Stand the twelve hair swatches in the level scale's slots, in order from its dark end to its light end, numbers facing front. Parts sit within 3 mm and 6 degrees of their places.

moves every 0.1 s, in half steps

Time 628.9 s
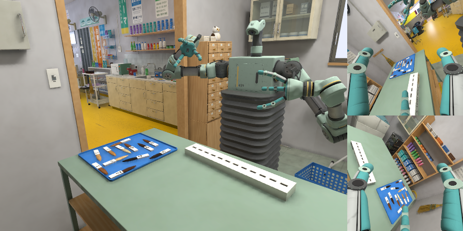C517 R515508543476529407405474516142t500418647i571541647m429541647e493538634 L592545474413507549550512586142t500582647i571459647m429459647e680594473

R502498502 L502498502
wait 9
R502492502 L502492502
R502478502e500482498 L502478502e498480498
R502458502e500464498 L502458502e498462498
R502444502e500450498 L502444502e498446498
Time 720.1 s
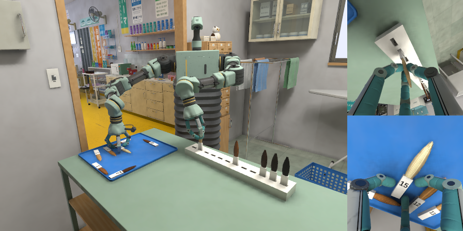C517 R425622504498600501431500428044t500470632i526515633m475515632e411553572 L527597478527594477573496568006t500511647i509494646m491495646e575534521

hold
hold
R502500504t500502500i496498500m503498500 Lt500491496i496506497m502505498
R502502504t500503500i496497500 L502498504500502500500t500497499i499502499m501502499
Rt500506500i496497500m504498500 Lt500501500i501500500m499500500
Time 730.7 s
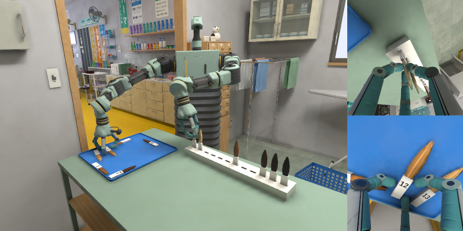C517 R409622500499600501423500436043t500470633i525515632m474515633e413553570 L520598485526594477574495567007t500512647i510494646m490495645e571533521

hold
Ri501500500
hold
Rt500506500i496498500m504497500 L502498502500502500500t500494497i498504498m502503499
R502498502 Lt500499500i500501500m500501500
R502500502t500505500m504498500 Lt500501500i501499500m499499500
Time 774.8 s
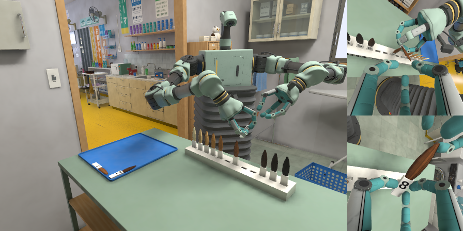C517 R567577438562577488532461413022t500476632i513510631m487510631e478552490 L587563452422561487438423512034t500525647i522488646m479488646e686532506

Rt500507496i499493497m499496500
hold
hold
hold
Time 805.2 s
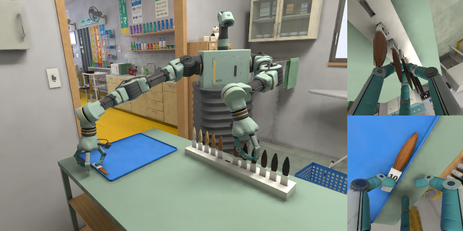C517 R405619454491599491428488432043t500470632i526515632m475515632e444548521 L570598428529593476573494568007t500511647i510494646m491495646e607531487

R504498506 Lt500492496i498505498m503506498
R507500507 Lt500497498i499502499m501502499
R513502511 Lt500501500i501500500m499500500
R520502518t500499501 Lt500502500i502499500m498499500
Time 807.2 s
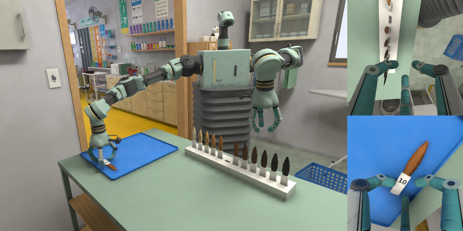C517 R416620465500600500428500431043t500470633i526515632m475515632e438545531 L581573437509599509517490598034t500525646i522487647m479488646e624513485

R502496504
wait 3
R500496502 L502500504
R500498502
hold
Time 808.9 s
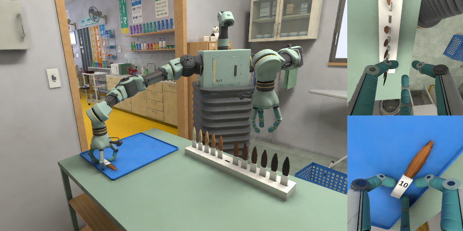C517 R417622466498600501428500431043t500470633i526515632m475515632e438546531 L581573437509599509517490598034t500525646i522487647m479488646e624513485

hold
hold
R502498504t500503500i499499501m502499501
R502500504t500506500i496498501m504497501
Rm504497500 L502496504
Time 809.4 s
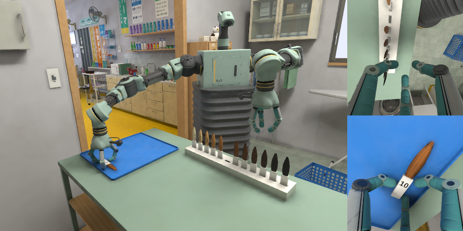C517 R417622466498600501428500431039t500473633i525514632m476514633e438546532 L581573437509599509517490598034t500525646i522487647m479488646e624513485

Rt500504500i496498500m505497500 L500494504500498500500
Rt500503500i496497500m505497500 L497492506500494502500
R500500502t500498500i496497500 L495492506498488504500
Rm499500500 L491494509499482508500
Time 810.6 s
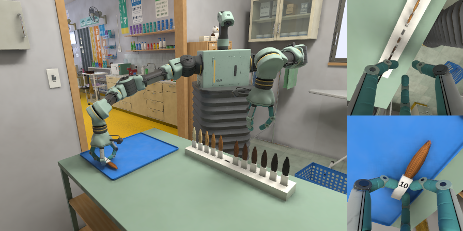C517 R418618466499600501428500430024t500476632i514510631m485511630e437544533 L574572440491599511479487597034t500525646i522487647m479488646e629512485

R591420484488482481500t500506498 L477496516507456515500
R625430477486476473500 L475496516509456515500
R640442474481472469500i499495499m501495499 L475496516511456515500
R650454471479470466500 L473498514511456515500
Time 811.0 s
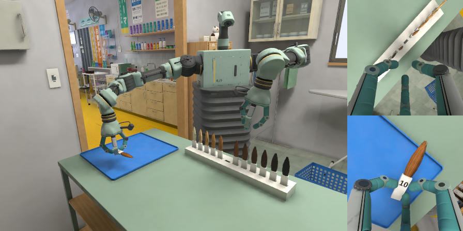C517 R436606462512599494438503422022t500476632i512509630m485510631e435540536 L569572443480597512456480588034t500525646i522487647m479488646e632512485

R654464471477470466500 L473498514513456517500
R656468471475470466500 L473498514513456517500
R656474471473470468500 L475498514515458515500
R656476471471472468500 L477498514515462513500
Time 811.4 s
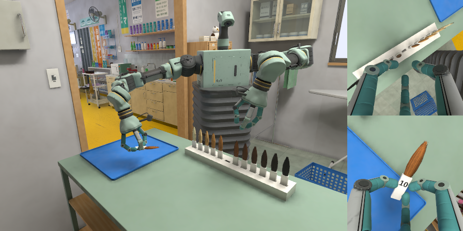C517 R463601456533593484453502412022t500476633i512509631m485510631e435541536 L563572444467594513437468571034t500525646i522487647m479488646e635513485

R656480473469472469500t500507496i501495498 L479500514515464513500
R656482471469474469500 L481500512515468511500
R656484471467474471500 L481500510513470511500
R658484470465474471500 L483500510513474509500
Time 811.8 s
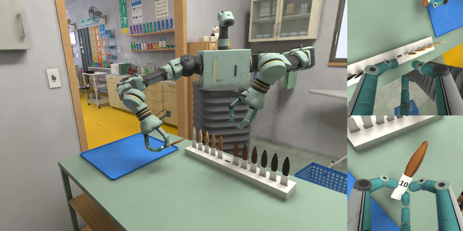C517 R491598450552582475468492406022t500476632i513509630m485510631e438548532 L559572446459590514427458554034t500525646i522487647m479488646e637514485

R658486470464476473500i501494500m500495499 L485500509511478509500
R658488470462478473500 L487500509511482507500
R654490471462480473500 L489500507508484505500
R642492474464482477500 L490502505506488505500
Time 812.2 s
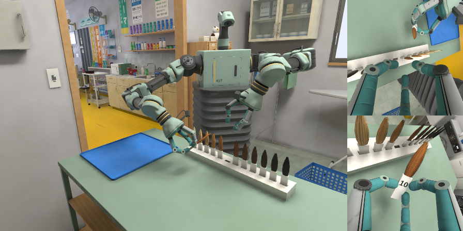C517 R518596444568566468479476405023t500476632i514509632m485510632e446560527 L556572447453587514423452542034t500525646i522487647m479488646e637515485

R625492477468486479500 L490502505504490504500
R593494484477490486500 L494502504
R561496491483494489500 L496500504
R530496497
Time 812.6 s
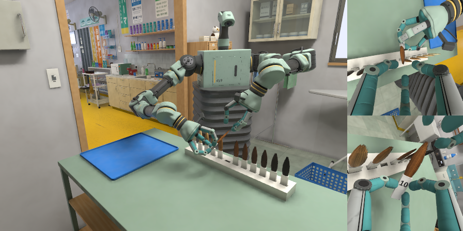C517 R536595441577553464482463409023t500476632i514509632m484510632e454570522 L555573447451586514422450537034t500525646i522487647m479488646e637516485

hold
R504496502
L502498502
hold
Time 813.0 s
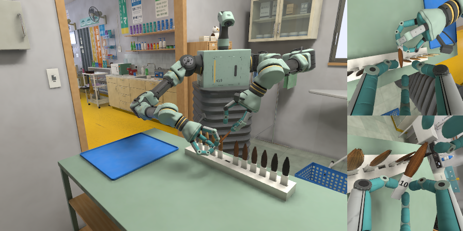C517 R538595440577551463482462409023t500476632i514509632m484510632e455571522 L554573447451586514422450538034t500525646i522487647m479488646e637516485

hold
hold
L508510501507498511500t500496501i495503500m503502501
L510524499512496521500
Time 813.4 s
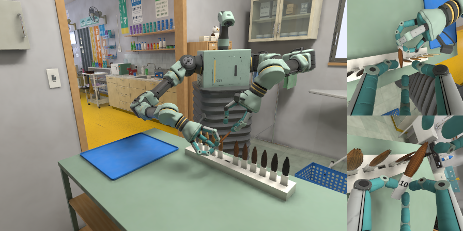C517 R538595440577551463482462409023t500476632i514509632m484510632e455571522 L554574447450585515423448537033t500525646i521488647m479488646e637517485

L501542494514494525500t500495500i495503500m504502500e510582501
L483550489510494521500t500494500i495503500m505503500e484584499
L467552489505496514500t500494500i495503500m505503500
L459546491t500495500i495503500m505503500
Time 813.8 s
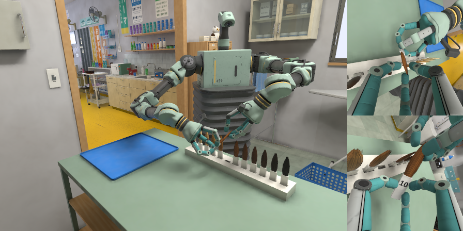C517 R538595440577552463482462409023t500476632i514509632m484510632e455571522 L552582445439577519429436531019t500517647i515491647m484491647e637530485

L468530497500500502500t500494500i495503500m505503500e452540500
L482516502t500494500i495503500m505503500e466532501
Lt500494500i495503500m505503500e484516501
Lt500500499i499501499m505503499
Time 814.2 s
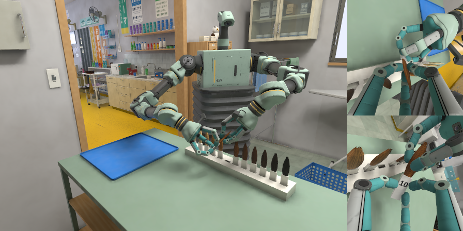C517 R537595440577551463482462409023t500476632i514509632m484510632e455571522 L548586444438576519430436531009t500512648i510493648m489494648e632535485

Lt500496498i496503497m504503497
Lt500492496i492506495m508505495
Lt500490495i490507494m509506494
hold
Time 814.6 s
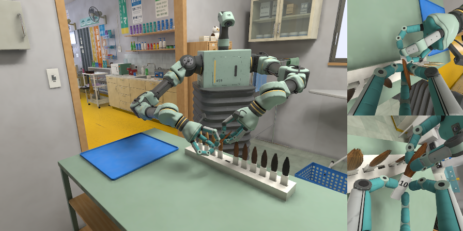C517 R538595440577551463482462409023t500476632i514509632m484510632e455571522 L548586444438576519430436531006t500512647i508494646m491494646e632535485

Lm508506495
Rt500504498i500497498m500498499 Lt500492496i493508495
Rt500499500i499500500m501500500
Rt500498500i501501500m499501500
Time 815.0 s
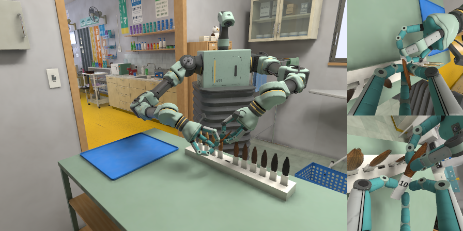C517 R538595440577551463482462409024t500475633i514509632m484510632e455571522 L548586444438576519430436531005t500512647i508494646m492494646e632535485

Rt500497500i503502500m497501500
R500496504t500497500i504502500m496502500 L502496504
R498494504t500493500i510505500m492504500 L504494504m507507495
R495492506t500496500i510505501m493504501 L508490505494504499500
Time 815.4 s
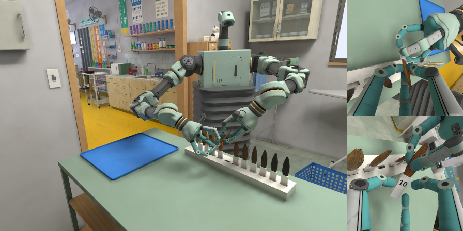C517 R537595440577551463482462409037t500469633i520513632m478513632e455571522 L548586444438577519430436531005t500512647i508494646m492494646e632535485

R491490507t500499500m494503501 L513484507486512495500
R487488509 L513480509471526490500
R483484512i502500500 L511480511458542483500
R475480514 L507480513446560477500t500491496i494509495m506507496
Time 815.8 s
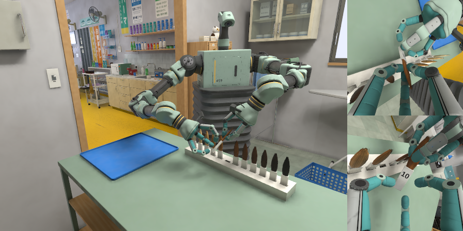C517 R535593442577551463482462409044t500469633i526515633m474515633e453569524 L550583445446583514433448553005t500512647i508494646m492495646e634531485

R469476515 L505482516439574469500
R463472515 L503484516437586463500
R461470515 L501486514440592459500
R459468514 L501490514446596454500
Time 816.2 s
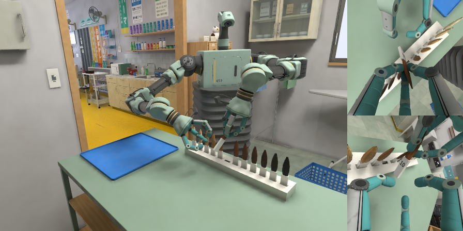C517 R528589444577551463482462409044t500470633i526515633m474515633e449565527 L551582447471596502464487592005t500512647i508495646m492495646e629523484

R459468514 L501492514454598450500
R459468512 L501496514461600445500
R461470509 L499498514469602442500
R465474509 L499504512479600440500i495508496m505507496
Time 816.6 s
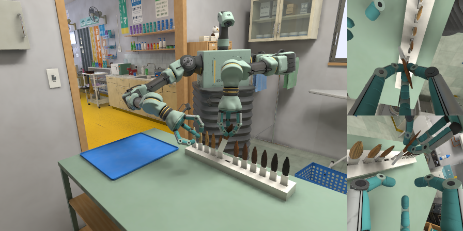C517 R521584445577551463482462409044t500470633i526515633m474515633e444560530 L551582448500599488524511596005t500512647i508495646m492495646e617518485

R468476507 L499510512487594439500
R472478506 L501520512493582444500
R478482504 L501530510498568452500
R486486503 L503534510499548466500
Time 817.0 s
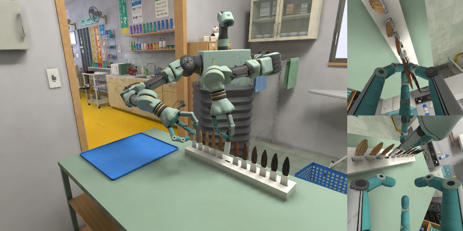C517 R516581446577551463482462409044t500470633i526515633m474515633e442557532 L552586449524595478568499574005t500512647i508495646m492495646e604519487

R492490503 L503534508500526480500
R496492502 L504524504
L502516504500502498500t500490495m504507497
L502508504
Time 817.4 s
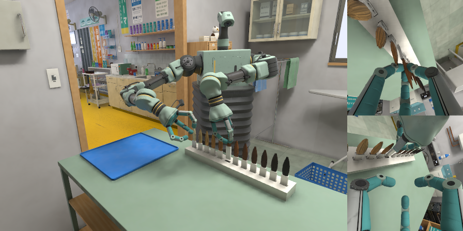C517 R515580446577551463482462409044t500470633i526515633m474515633e441556532 L552590450528593476573495568005t500512647i508495646m491495646e601523488

L502504504
hold
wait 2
L502498502
L500500500500498500500
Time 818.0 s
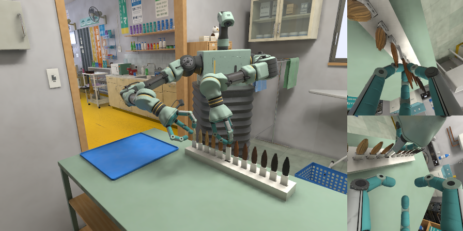C517 R514580446577551463482462409044t500470633i526515633m474515633e441556532 L552591450528593476573495568005t500512647i508495646m491495646e601523488

L498502498500496500500
L496506498
L498510500
L500512502
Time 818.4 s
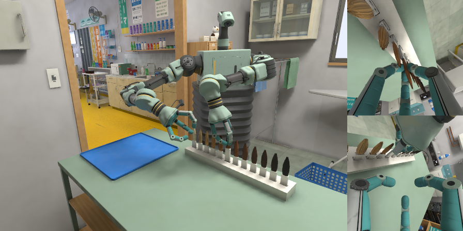C517 R514580446577551463482462409044t500470633i526515633m474515633e441556532 L551592449529593477572495569005t500512647i508495646m491495646e599524489

L502512504
L502512504
L502510502
L502510502
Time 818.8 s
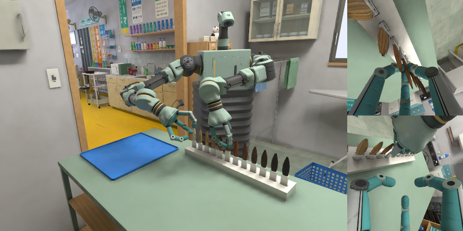C517 R515580446577551463482462409044t500470633i526515633m474515633e441556532 L551595449529593477572495569005t500512647i508495646m491495646e598526489

L502512502
L502512504
L502512504
hold
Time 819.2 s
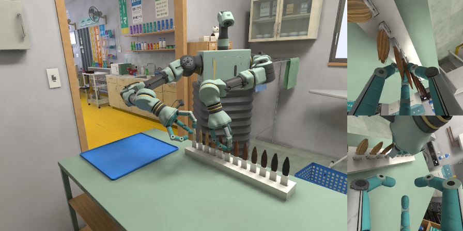C517 R515580446577551463482462409044t500470633i526515633m474515633e441556532 L551597449529593477572495570005t500512647i508495646m491495646e598528489

Lt500489495i496507497m504507497
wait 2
Lt500494497i498504498m502504498
Lt500500499i500500499m500500499
Lt500502500i501499500m499499500
Lt500503500i503499500m497499500
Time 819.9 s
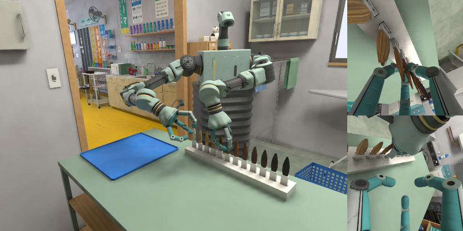C517 R515580446577551463482462409044t500470633i526515633m474515633e441556532 L551598449529593477572495569008t500514647i509494646m491494646e598528489

Lt500503500i504498500m496498500
Lt500507499i508496500m492496500
L504486504t500510499i511494500m490494500
L504472504t500508500i509495501
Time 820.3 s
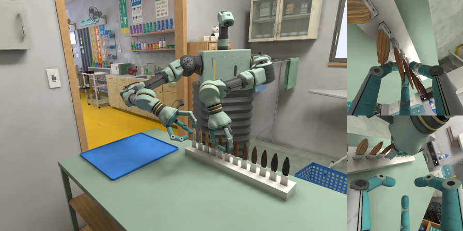C517 R515580446577551463482462409044t500470633i526515633m474515633e441556532 L551598449529593477572495569023t500521646i516491646m484491646e598528489

L506444505t500504500
L511422509
L522398520m499499500
L535388529i501500500
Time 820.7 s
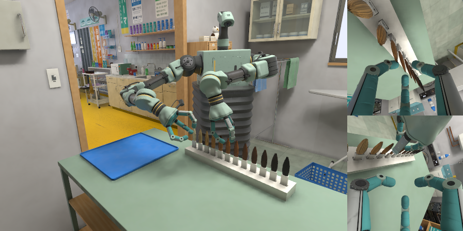C517 R515580446577551463482462409044t500470633i526515633m474515633e441556532 L553587450529593477572495569033t500525646i521488647m479488646e601520488

L543392538
L548408540
L539436535
L528458526
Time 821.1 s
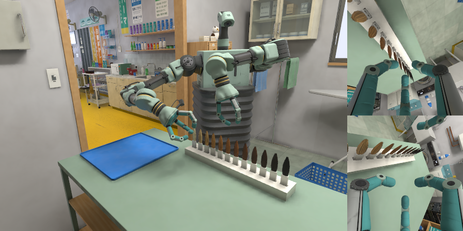C517 R515580446577551463482462409044t500470633i526515633m474515633e441556532 L560570456528593476572496569034t500525646i522488647m479488646e610505488

L515478515
hold
hold
hold
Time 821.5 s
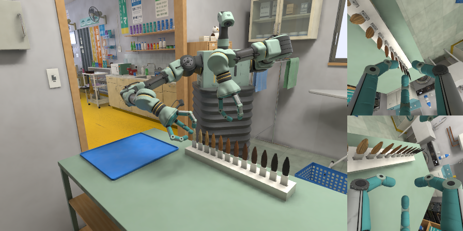C517 R514580446577551463482462409044t500470633i526515633m474515633e441556532 L561568457529593477572495569034t500525646i522488647m479488646e612502488

hold
R502496504
hold
hold
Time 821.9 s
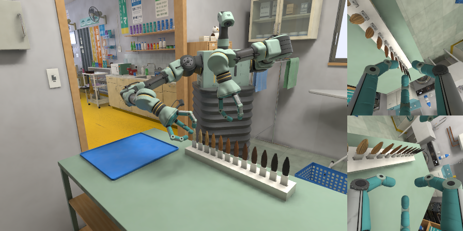C517 R515580446577551463482462409044t500470633i526515633m474515633e441556532 L561568457529593477572495569034t500525646i522488647m479488646e612502488

hold
hold
hold
hold
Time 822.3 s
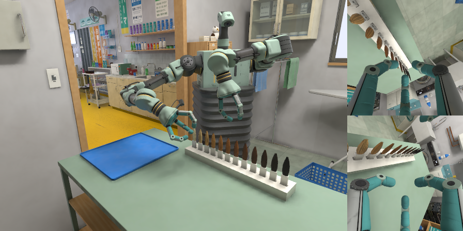C517 R515580446577551463482462409044t500470633i526515633m474515633e441556533 L561568457529593477572495570034t500525646i522488647m479488646e612502488

done
